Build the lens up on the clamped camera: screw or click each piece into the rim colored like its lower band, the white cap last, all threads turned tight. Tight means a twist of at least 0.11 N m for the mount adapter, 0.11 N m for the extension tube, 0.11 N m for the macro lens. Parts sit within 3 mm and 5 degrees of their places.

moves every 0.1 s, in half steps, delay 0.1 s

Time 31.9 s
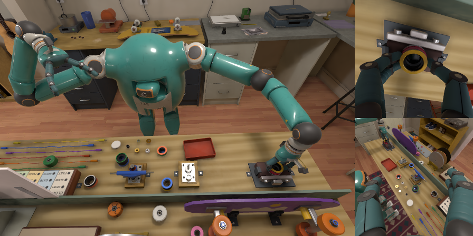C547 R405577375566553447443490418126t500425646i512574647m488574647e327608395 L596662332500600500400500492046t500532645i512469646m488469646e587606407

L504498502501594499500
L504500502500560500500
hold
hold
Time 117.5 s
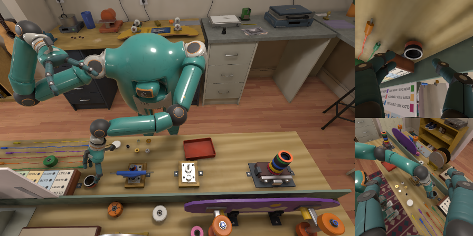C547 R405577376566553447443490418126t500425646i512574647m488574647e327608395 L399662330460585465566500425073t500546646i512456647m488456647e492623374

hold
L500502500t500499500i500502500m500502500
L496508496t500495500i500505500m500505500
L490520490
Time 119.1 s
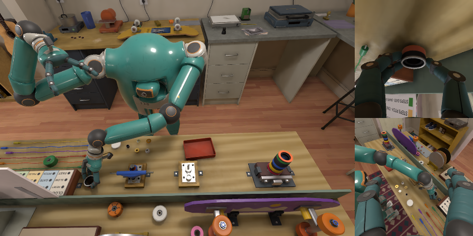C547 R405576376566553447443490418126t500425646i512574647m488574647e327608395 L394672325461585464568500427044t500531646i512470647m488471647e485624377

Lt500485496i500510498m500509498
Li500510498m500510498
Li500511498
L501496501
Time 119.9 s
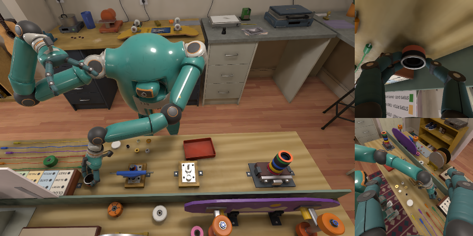C547 R405576376566553447443490418126t500425646i512574647m488574647e327608395 L396668327461585464568500427041t500529645i512471647m488472647e487624376

L525448523
L521440516
L517436506
L537432501501500501500
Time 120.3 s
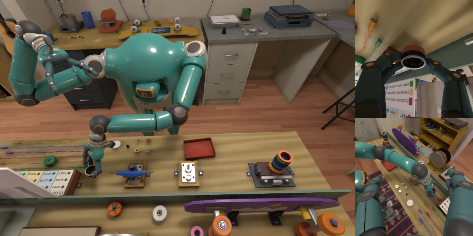C547 R405576376566553447443490418126t500425646i512574647m488574647e327608395 L401656331461585464568500427041t500529645i512471647m488472647e493622373

L569430498503500503500
L599444497503502506500
L615464499504502507500
L620478499504502507500
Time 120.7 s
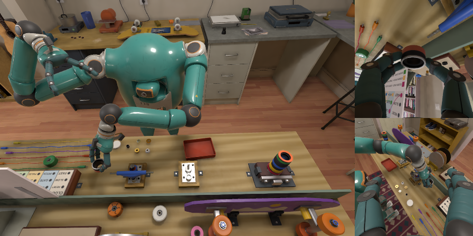C547 R405576376567553447443490418126t500425646i512574647m488574647e327608395 L417642331458584465568503426041t500529645i512471647m488472647e507619369

L620484499503502509500
L623488499498500507500
L623490499496500504500
L622490501494500500500e608502533
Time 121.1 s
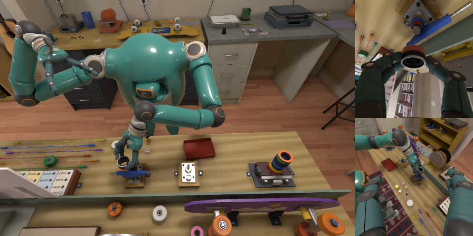C547 R405576375567553447443490418126t500425646i512574647m488574647e327608395 L444639331453581465567507426041t500529645i512471647m488472647e532624372

L622488501493498496500e604494540
L622486501492496494500e596490544
L620486499490494490500
L622490501490494487500
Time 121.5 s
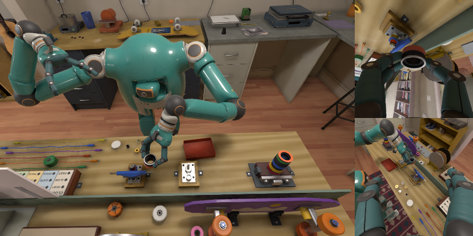C547 R405576376566553447443490418126t500425646i512574647m488574647e327608395 L471636331456580459568500427041t500529645i512471647m488472647e555624381

L620486499490496487500
L620488499492496486500
L622486501495494486500
L622486501498496486500
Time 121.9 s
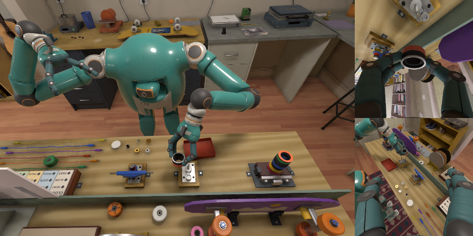C547 R405576376567553447443490418126t500425646i512574647m488574647e327608395 L498633331467581452571488430041t500529645i512471647m488472647e573619393

L620488499499496487500
L620488499503498492500
L622486498509500495500
L623486499513500499500
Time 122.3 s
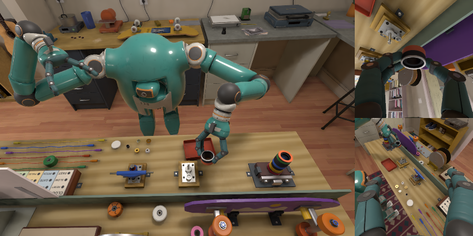C547 R405576376567553447443490418126t500425646i512574647m488574647e327608395 L525630331474584452571483431041t500529645i512471647m488472647e586612407

L623486499514502503500
L625486498513504507500
L622486498513504507500
L622488498510502507500
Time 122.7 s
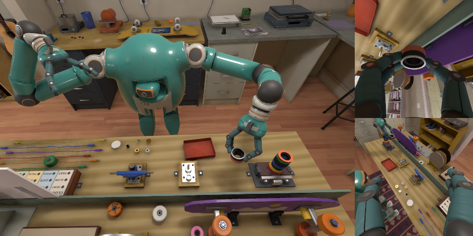C547 R405576376566553447443490418126t500425646i512574647m488574647e327608395 L552627331470587461570492429041t500529645i512471647m488472647e592606418

L623488499508502506500
L622492501507502504500
L620494499
L605502500500500500500
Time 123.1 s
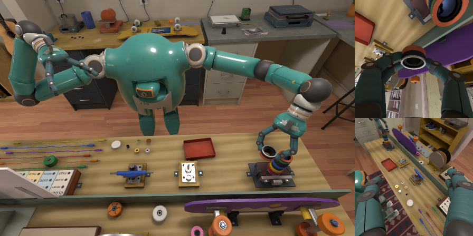C547 R405576376566553447443490418126t500425646i512574647m488574647e327608395 L578625331465588467568500427041t500529645i512471647m488472647e593602420

L581512501
L547514500
L517506501
L503500500
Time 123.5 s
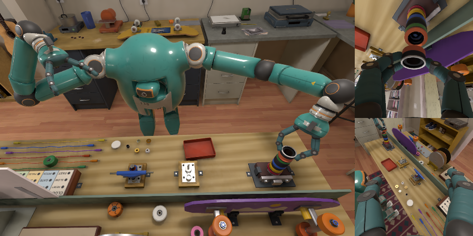C547 R405576376566553447443490418126t500425646i512574647m488574647e327608395 L593627331464587467568500427041t500529645i512471647m488472647e593600418

hold
hold
L504504502501500499500
L511506506504500496500
L514510509504500496500
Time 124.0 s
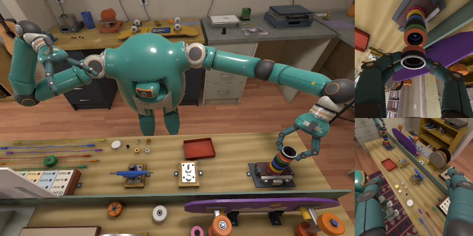C547 R405576376566553447443490418126t500425646i512574647m488574647e327608395 L593627331465588467568500427041t500529645i512471647m488472647e593600418

L512516510
L510520507
L504516502
L500518500
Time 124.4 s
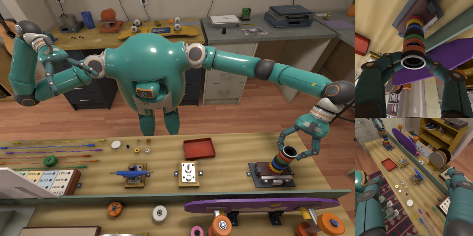C547 R405576376566553447443490418126t500425646i512574647m488574647e327608395 L596630333467589469568500427041t500529645i512471647m488472647e593600419

L499522501
L500516500
hold
hold
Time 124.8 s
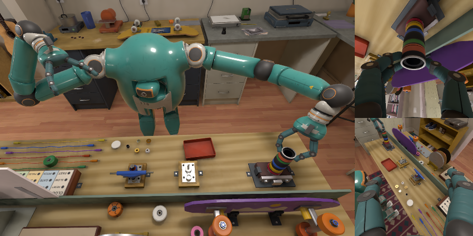C547 R405576376566553447443490418126t500425646i512574647m488574647e327608395 L596633333467589469568500427041t500529645i512471647m488472647e593602420

L499508499501500499500t500492498i500508498m500507498
L499506499503500497500t500498500i500502500m500502500
L499504499504500496500t500501500i500499500m500499500
L500502497506500495500t500502500i500497500m500497500
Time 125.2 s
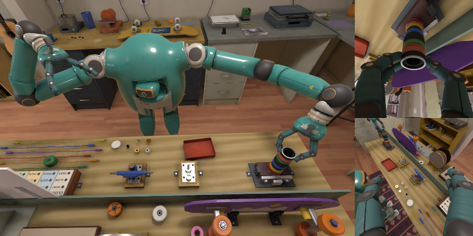C547 R405577376566553447443490418126t500425646i512574647m488574647e327608395 L596633333468589469568500427042t500530645i512470646m488472646e593601419

L499492496513502488500t500503500i500496500m500496500
L497480497520504478500t500504500i500496500m500496500
L496472498525504471500
L496472498526504470500i500499500m500498500
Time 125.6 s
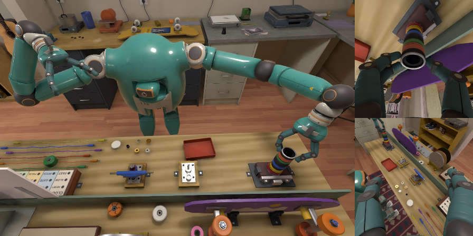C547 R405576376566553447443490418126t500425646i512574647m488574647e327608395 L596632333476595478567500426049t500533645i512467647m488468647e591599414

L497478497528504471500
L497486497525504474500t500501500m500499500e477466458
L497494497515502483500
L500496500504500493500
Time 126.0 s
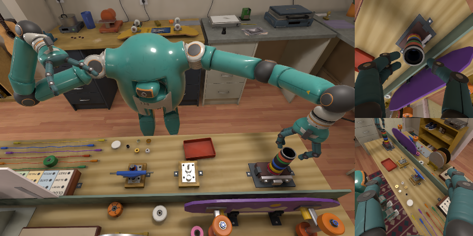C547 R405577375566553447443490418126t500425646i512574647m488574647e327608395 L596627332497600498565500424052t500535645i512465647m488466647e586592404

L501500501
hold
R500500500
hold
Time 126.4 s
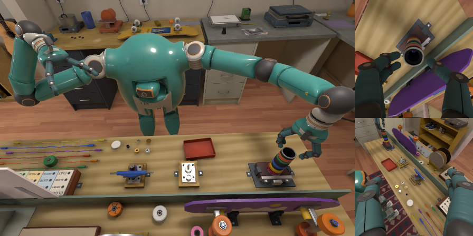C547 R405576376566553447443490418126t500425646i512574647m488574647e327608395 L596627333500600500565500424053t500535645i512465647m488466647e586591403

L501502499500502500500t500492500i500508500m500508500
L503504497t500488500i500512500m500512500
L500504497499504501500t500492500i500508500m500508500e501492501
Lt500492498i500507499m500507499e503488503
L500500500500504500500t500497500i500503500m500503500
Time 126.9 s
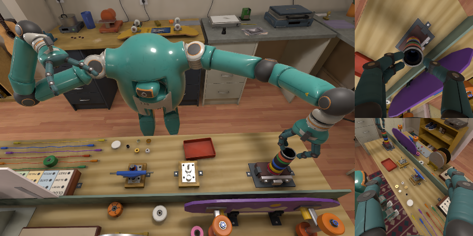C547 R405576376566553447443490418126t500425646i512574647m488574647e327608395 L596628332500600500563500423034t500526645i512474647m488475647e586590403

Lt500491497i500507498m500507498
L500502500500504500500t500482494i500514496m500514496
Lt500497500i500503500m500503500
L500500500500502500500t500506503i500496502m500496502
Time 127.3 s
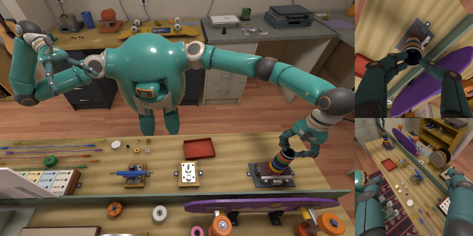C547 R405576376566553447443490418126t500425646i512574647m488574647e327608395 L596628332500600500561500421017t500517643i512482645m488482645e586590403

L500500500500504500500t500511504
L500502500
L500506500
L500512500
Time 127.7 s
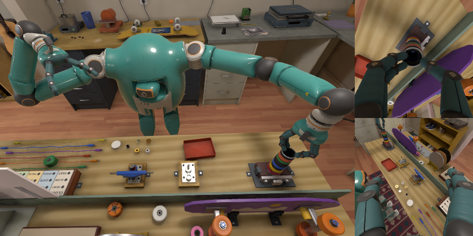C547 R405576376566553447443490418126t500425646i512574647m488574647e327608395 L596628332500600500560500420026t500522645i512479647m488479647e586590404

L500520500
L500528500
L501534499
L503536497
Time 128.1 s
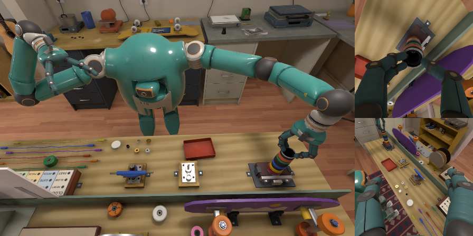C547 R405576376567553447443490418126t500425646i512574647m488574647e327608395 L596629332500600499560500420026t500523645i512479646m488479646e586590404

Lm500498501
Li500497502
Lt500495499i500500501m500500501
Lt500491497i500503500m500504500
L504530496t500487496i500507499m500507499
L504522496
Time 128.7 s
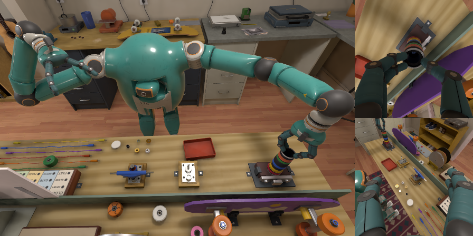C547 R405577376567553447443490418126t500425646i512574647m488574647e327608395 L596630333499600500560500420024t500522645i512480644m488480645e586591404

L504516496m500507499
L501508499t500491497
L496502504t500508503i500493503m500493503
L497498506t500510504
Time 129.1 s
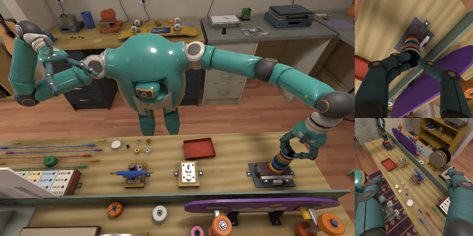C547 R405577375566553447443490418126t500425646i512574647m488574647e327608395 L597630331500600499560499420012t500516643i512486644m488486644e586591404

L498498504t500510503
Lt500508502m500495501
L501500499500500500500t500501500i500496501m500495501
R500500500 L500492500t500497499i500496501m500495501
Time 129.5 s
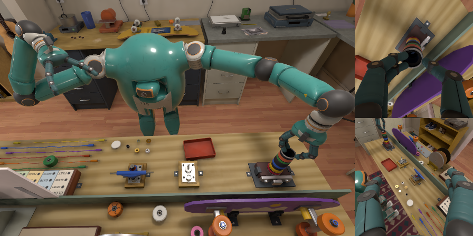C547 R405576376566553447443490418126t500425646i512574647m488574647e327608395 L596629332500600500560500420028t500526646i512481646m488481646e586590404

L497482503i500496501m500495501
L499482501i500499500m500498500
Lt500499500m500501500
Li500501500
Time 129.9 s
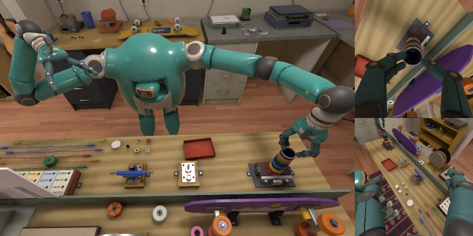C547 R405576376566553447443490418126t500425646i512574647m488574647e327608395 L596626332500600499560499420030t500523645i512477647m488476647e586589404

hold
hold
hold
L484484501t500506500i500494500m500494500
L463470499t500514500i500486500m500486500e499476499
